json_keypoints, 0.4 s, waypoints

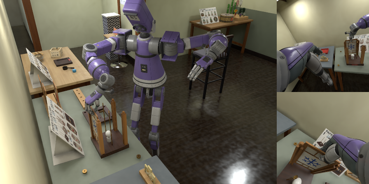R 586 -128 293, 0 -4 -100, 74 -68 3, 2, tips 15 38 124, 23 54 125, 6 55 125, -10 43 56. L 288 400 490, 17 -38 -91, -95 20 -26, 96, tips 15 12 123, 21 -106 124, 4 -106 125, -13 -107 122. Base. Camera 1526 549 1095, -80 -32 -51, -37 93 -2
{"right": {"points": [585.9, -122.9, 412.9, 578.4, -120.3, 292.7, 594.4, -135.0, 293.3], "thumb": [14.9, 37.6, 124.1], "index": [23.3, 53.9, 125.3], "middle": [6.2, 54.8, 125.1], "ring": [-10.0, 43.2, 56.0]}, "left": {"points": [267.8, 446.3, 598.8, 233.2, 411.8, 474.8, 342.9, 388.9, 504.8], "thumb": [15.1, 12.1, 123.1], "index": [21.1, -105.7, 124.2], "middle": [4.0, -106.2, 125.3], "ring": [-12.5, -106.9, 121.5]}, "base": [0.0, 0.0, 0.000]}

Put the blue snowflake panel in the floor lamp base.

{"right": {"points": [584.9, -122.7, 376.5, 578.3, -120.5, 256.3, 593.0, -134.0, 256.9], "thumb": [16.1, 47.4, 121.1], "index": [22.5, 47.2, 122.7], "middle": [5.6, 51.1, 123.9], "ring": [-10.0, 42.3, 55.9]}, "left": {"points": [267.7, 446.5, 598.8, 233.0, 412.0, 474.9, 342.7, 389.1, 504.8]}, "base": [-0.2, -0.5, 0.001]}
